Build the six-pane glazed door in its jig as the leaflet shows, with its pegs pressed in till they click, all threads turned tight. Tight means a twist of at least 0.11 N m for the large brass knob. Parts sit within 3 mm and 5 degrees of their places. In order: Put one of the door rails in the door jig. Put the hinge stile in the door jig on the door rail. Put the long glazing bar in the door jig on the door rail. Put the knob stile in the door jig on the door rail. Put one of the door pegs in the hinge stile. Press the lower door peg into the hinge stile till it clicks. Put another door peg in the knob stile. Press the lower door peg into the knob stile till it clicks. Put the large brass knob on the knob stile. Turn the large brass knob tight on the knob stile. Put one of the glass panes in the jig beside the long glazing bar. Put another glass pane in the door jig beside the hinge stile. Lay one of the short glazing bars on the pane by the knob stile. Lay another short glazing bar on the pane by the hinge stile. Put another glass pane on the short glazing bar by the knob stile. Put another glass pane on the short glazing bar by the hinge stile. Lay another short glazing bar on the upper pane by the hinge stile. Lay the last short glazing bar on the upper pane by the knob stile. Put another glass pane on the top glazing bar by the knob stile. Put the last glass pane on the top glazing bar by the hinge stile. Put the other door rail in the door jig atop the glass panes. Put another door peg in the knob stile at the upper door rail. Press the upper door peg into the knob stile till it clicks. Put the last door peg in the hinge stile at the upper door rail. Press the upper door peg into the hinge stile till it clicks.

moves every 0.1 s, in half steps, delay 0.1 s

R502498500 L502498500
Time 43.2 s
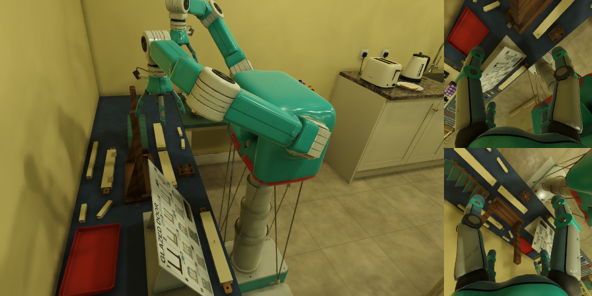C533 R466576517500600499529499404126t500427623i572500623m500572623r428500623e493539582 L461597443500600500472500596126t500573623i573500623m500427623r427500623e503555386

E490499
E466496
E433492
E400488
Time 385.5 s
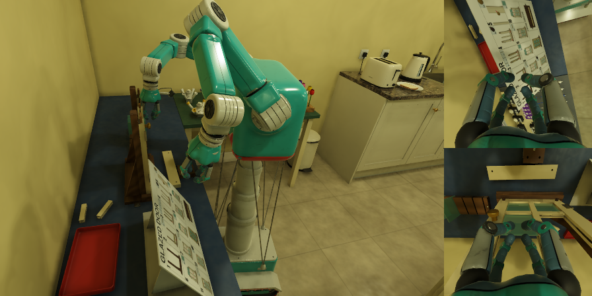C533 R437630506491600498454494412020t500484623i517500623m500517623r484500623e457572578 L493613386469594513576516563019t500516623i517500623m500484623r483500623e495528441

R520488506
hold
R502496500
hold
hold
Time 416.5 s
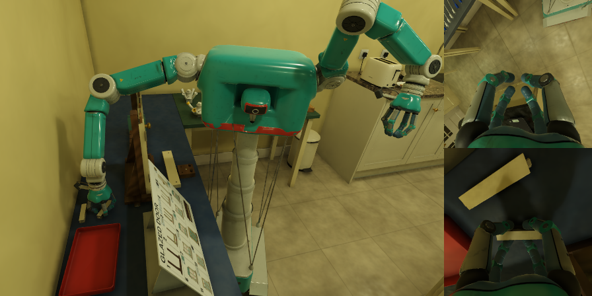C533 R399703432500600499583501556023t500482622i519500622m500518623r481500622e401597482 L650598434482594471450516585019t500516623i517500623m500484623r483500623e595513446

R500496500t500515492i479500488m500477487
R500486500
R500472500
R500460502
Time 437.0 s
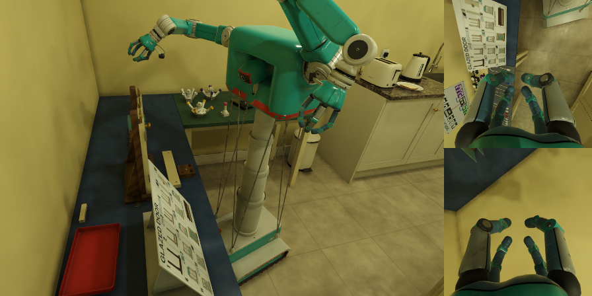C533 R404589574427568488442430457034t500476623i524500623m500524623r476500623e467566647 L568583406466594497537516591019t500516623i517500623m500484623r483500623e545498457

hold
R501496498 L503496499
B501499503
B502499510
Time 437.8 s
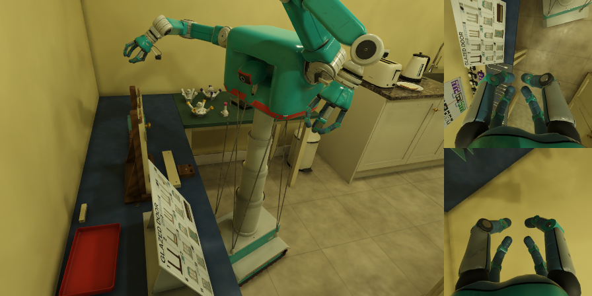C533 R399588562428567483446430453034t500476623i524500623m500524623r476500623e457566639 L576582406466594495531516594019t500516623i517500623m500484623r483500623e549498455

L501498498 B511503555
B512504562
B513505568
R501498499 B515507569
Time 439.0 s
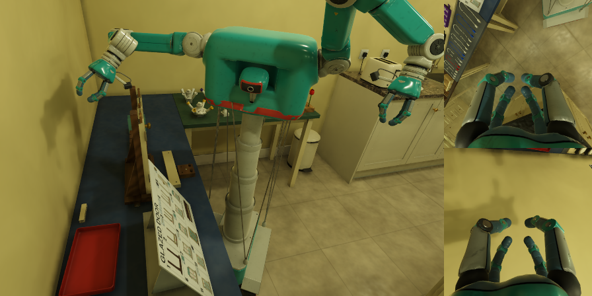C533 R403588438454568442486430429034t500476623i524500623m500524623r476500623e399566535 L638582428477594475466516592019t500516623i517500623m500484623r483500623e587498449

B516524556
B514526552
B513528545
R500496504 B512530539
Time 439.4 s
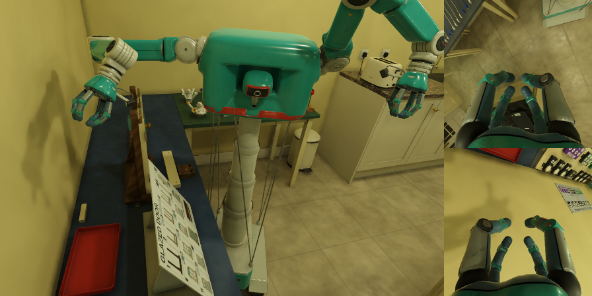C533 R420588401468568434502430428034t500476623i524500623m500524623r476500623e396566495 L652582441483594471447516583019t500516623i517500623m500484623r483500623e598498451

L500498500 B510531533
B507533527
B506534519
B504536510
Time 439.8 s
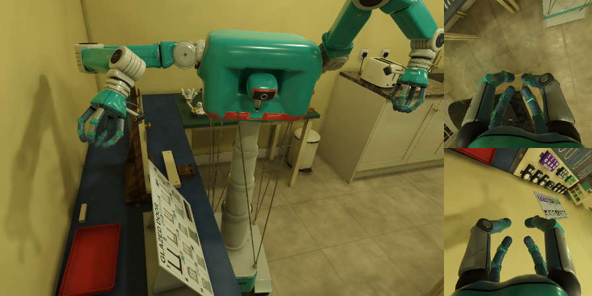C533 R436588379478568430512430429034t500476623i524500623m500524623r476500623e399566468 L660582451487594468435516575019t500516623i517500623m500484623r483500623e605498453

R500498502 B502537502
L500498500 B499538495
hold
hold
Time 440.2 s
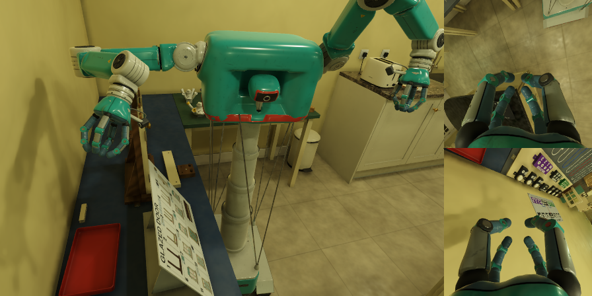C533 R437589376478568430513431429034t500476623i524500623m500524623r476500623e400566465 L661583450488594468435516574019t500516623i517500623m500484623r483500623e605498452

hold
hold
hold
hold
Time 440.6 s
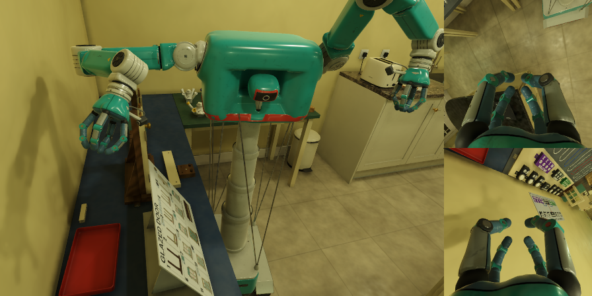C533 R437589377478568430513430429034t500476623i524500623m500524623r476500623e400566466 L661583450488594468435516574019t500516623i517500623m500484623r483500623e605498452

hold
hold
hold
B500500500
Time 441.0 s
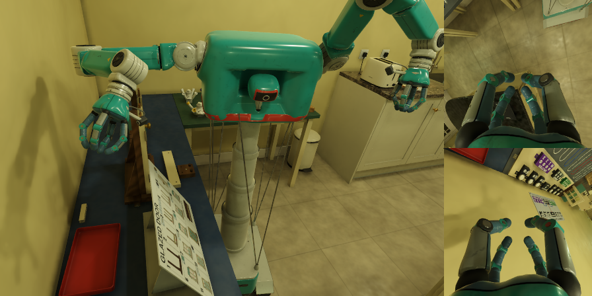C533 R437588377478568430513430429034t500476623i524500623m500524623r476500623e400566466 L661582450488594468435516574019t500516623i517500623m500484623r483500623e605498452

R500498500502502504500
R498504498505504511500
R502508498508506519500 L503498508
R501514506509508525500
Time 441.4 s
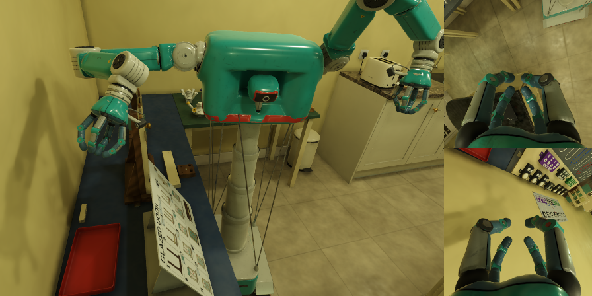C533 R436590376473568432514433427034t500476623i524500623m500524623r476500623e400566464 L661583448487594469435516574019t500516623i517500623m500484623r483500623e605498451

R487534511511514527500
R472554515513520526500 L498498496
R463572524514522520500
R455582537513524514500
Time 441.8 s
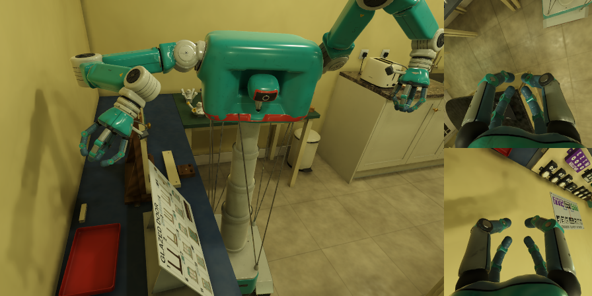C533 R431601379451567444517444419034t500476623i524500623m500524623r476500623e403572457 L661583450488594469435516574019t500516623i517500623m500484623r483500623e605498452

R450582550511522507500 L500496504
R449580554510520501500
R449580554508518497500 L498498500
R449580552507516493500
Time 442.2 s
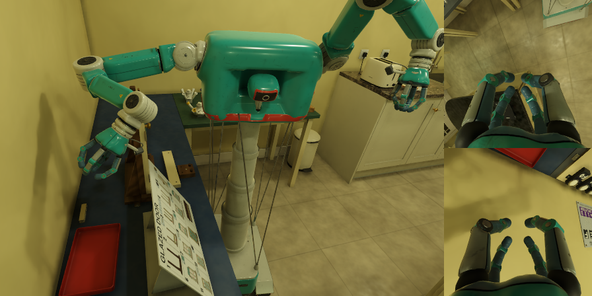C533 R420619390442569457505451413034t500476623i524500623m500524623r476500623e401576464 L661582450488594468435516574019t500516623i517500623m500484623r483500623e605498452

R449578552507514491500 L500498500
R449578554507514489500e487490543
R451578555508514487500e490488537
R451578555508514485500
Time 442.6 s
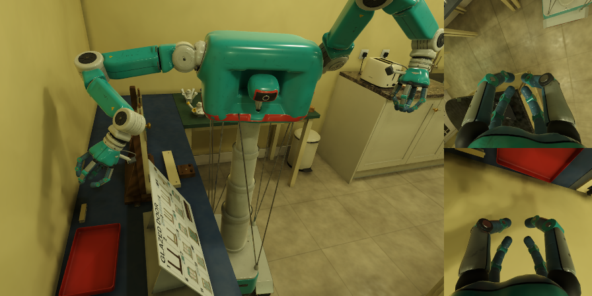C533 R411635400443575466494455411034t500476623i524500623m500524623r476500623e398575472 L661582450488594468435516574019t500516623i517500623m500484623r483500623e605498452

R451578553508512485500
R452578551508510483500
R452578551506512481500
R452580551507512479500
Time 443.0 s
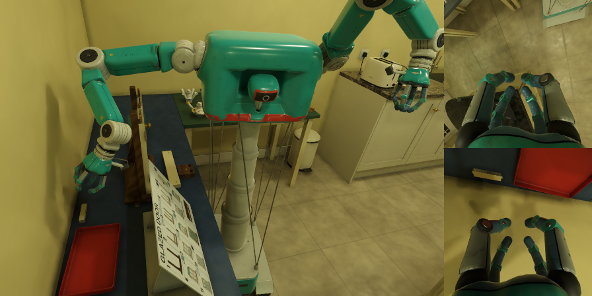C533 R399655412451584476479462410034t500476623i524500623m500524623r476500623e397574481 L661582450488594468435516574019t500516623i517500623m500484623r483500623e605498452

R452584549509512477500
R452584545511512475500
R457582541511512471500
R459578537512510469500
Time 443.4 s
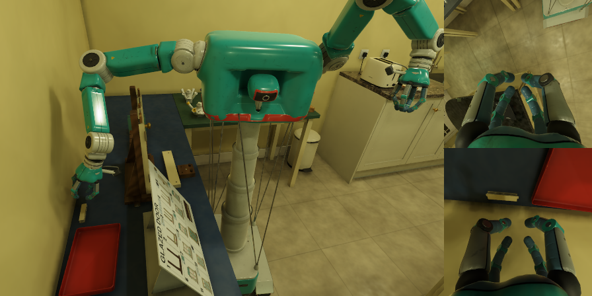C533 R390671421464592485466473410034t500476623i524500623m500524623r476500623e397577485 L661582450488594468435516574019t500516623i517500623m500484623r483500623e605498452

R468566528511510471500
R480548516509508473500
R489530507509506479500
R494516503506504487500
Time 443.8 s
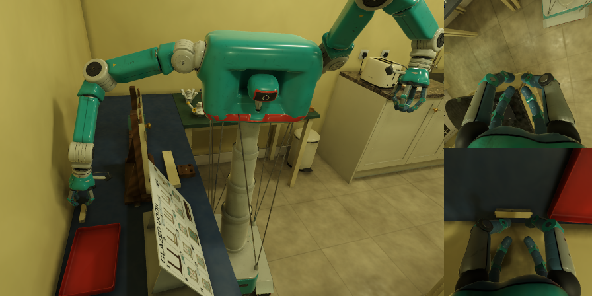C533 R385685426485599495455489411034t500476623i524500623m500524623r476500623e399586484 L661582450488594468435516574019t500516623i517500623m500484623r483500623e605498452

hold
R500500502500500498500
hold
R500498500
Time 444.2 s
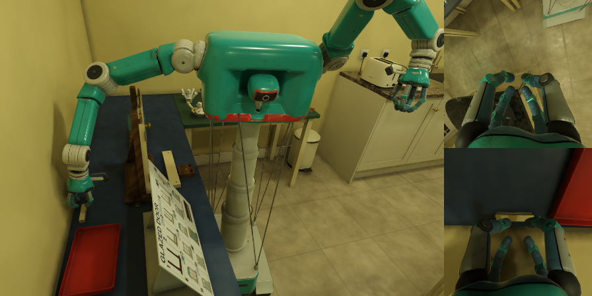C533 R385686426488599496455492411034t500476623i524500623m500524623r476500623e399587484 L661582450488594468435516574019t500516623i517500623m500484623r483500623e605498452

L500498500
hold
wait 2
R498510500
R496526500
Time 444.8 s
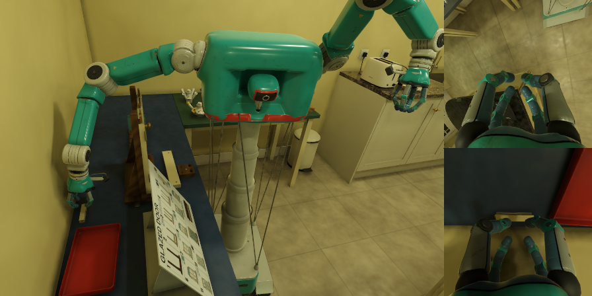C533 R385686426488599496455491411034t500476623i524500623m500524623r476500623e400588483 L661582450488594468435516574019t500516623i517500623m500484623r483500623e605498452

R494540497
R490546497
R492544499
R494540499
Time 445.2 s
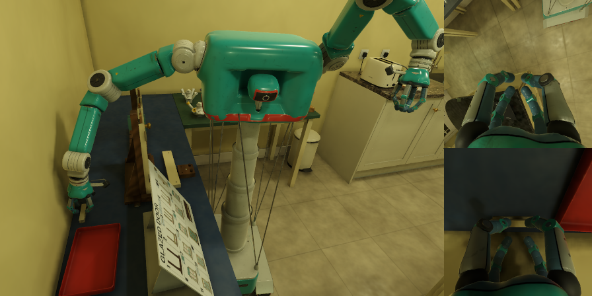C533 R383694425489599496454492411034t500476623i524500623m500524623r476500623e402595482 L661582450488594468435516574019t500516623i517500623m500484623r483500623e605498452

R496532500
R496526500
R498514500
hold
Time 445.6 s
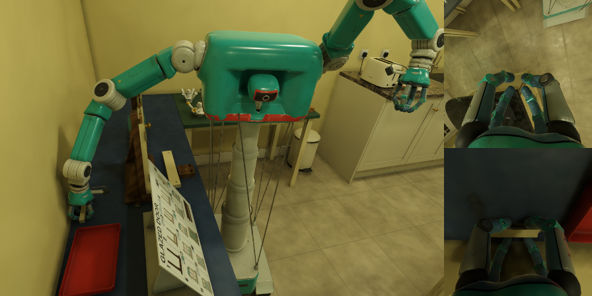C533 R382702425489599496454492411034t500476623i524500623m500524623r476500623e406602479 L661582450488594468435516574019t500516623i517500623m500484623r483500623e605498452

Rt500504500i497500500m500496500r504500500
Rt500505500i496500500
Rm500495500r505500500
Ri496500500m500495500r505500500
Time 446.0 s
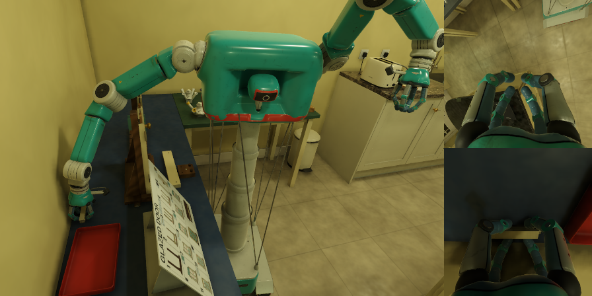C533 R382703425489599497454492411028t500480623i522500623m500521623r478500623e406602479 L661583450488594468435516574019t500516623i517500623m500484623r483500623e605498452

Rt500501500i499500500m500499500r501500500
Rt500507497i491500496m500490495r510500495
Rt500513493i482500491m500482490r519500490
Rt500517491i477500487m500477486r524500486
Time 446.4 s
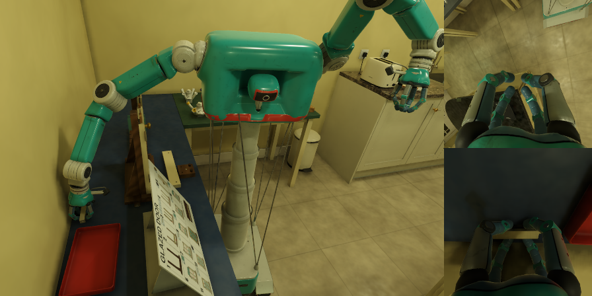C533 R382702425489599497454492411026t500480623i520500623m500520623r480500623e406602479 L661583450488594468435516574019t500516623i517500623m500484623r483500623e605498452

R500498500m500479488r521500488
R502486502
R504472502
R506460503
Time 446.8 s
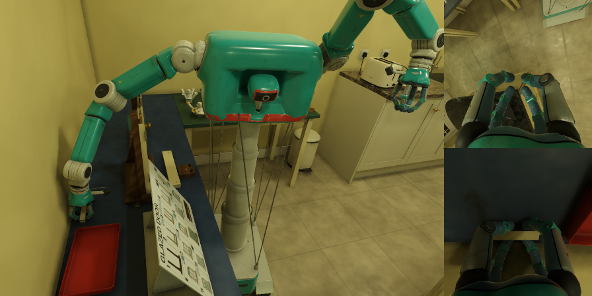C533 R382702425488599496454492411022t500482622i519500622m500518622r482500622e406601479 L661583450488594468435516574019t500516623i517500623m500484623r483500623e605498452

R508456503
R508458503
R506466503
R502482502
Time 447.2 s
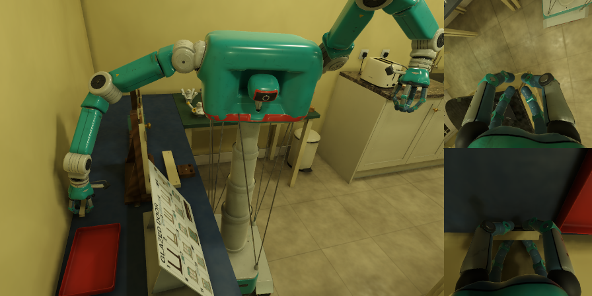C533 R384693426488599496454491411022t500482622i519500622m500518622r482500622e401593483 L661582450488594468435516574019t500516623i517500623m500484623r483500623e605498452

hold
hold
R504480498
R511460495
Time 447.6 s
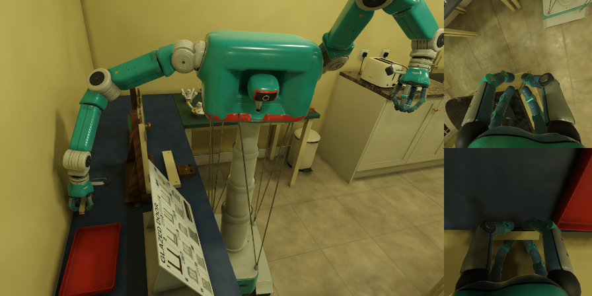C533 R384692426488599497454492411022t500482622i519500622m500518622r482500622e401593483 L661582450488594468435516574019t500516623i517500623m500484623r483500623e605498452

R522440484
R535424474
R546416465496498502500e486438486
R555412460492496503500e488436484
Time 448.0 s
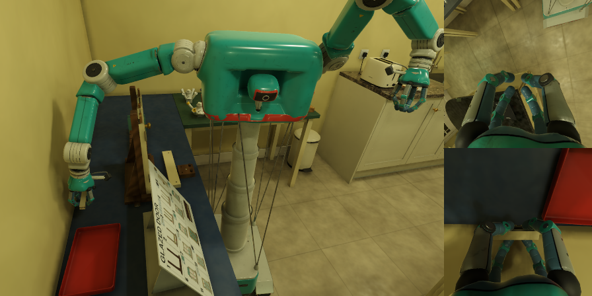C533 R390678422488599496455491411022t500482622i519500622m500518622r482500622e397580482 L661582450488594468435516574019t500516623i517500623m500484623r483500623e605498452

R557410458485492508500e491440493
R558410456478488514500
R556412456476486515500
R554412456476486515500i478499488m501480489r520499489
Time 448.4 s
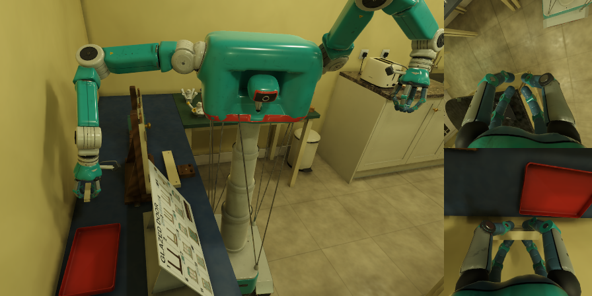C533 R402659412481597482462476410022t500482622i519500622m500518622r482500622e396568481 L661582450488594468435516574019t500516623i517500623m500484623r483500623e605498452

R552410456478486514500
R552408456480488514500
R550408456480488514500
R548408455482488512500
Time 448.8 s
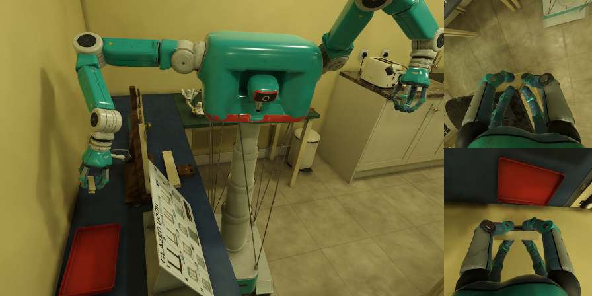C533 R412642403474591467473460412022t500482622i519500622m500518622r482500622e396561479 L661582450488594468435516574019t500516623i517500623m500484623r483500623e605498452

R546408455482488512500i478499488m501480489r520499489
R544408455482488512500i478499488m501480489r520499489
R544406455484488512500i478499488m501480489r520499489
R544406455486488512500i478499488m501480489r520499489
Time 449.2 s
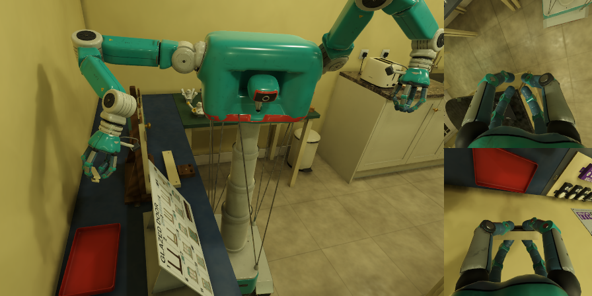C533 R423619392469581451487445417022t500482622i519500622m500518622r482500622e397559473 L661582450488594468435516574019t500516623i517500623m500484623r483500623e605498452

R542404455486488512500i478499487m501480489r520499489
R540406454486488514500i478499487m501480489r520499489
R537410458488488515500i478499487m501480489r520498489
R533420462488488513500i478498487m501480489r520498489
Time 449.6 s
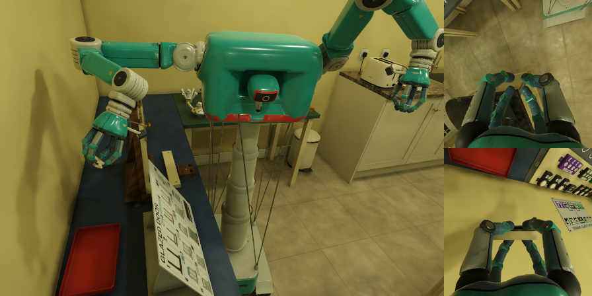C533 R432599382466573441500437422022t500482622i519500622m500518622r482500622e400563464 L661582450488594468435516574019t500516623i517500623m500484623r483500623e605498452

R523442473491490511500i478498487m502480489r520498489
R516464486495492509500i478498487m502480489r520498489
R507482495i478498487m502480489r520498489
Ri478498487m502480489r520498489
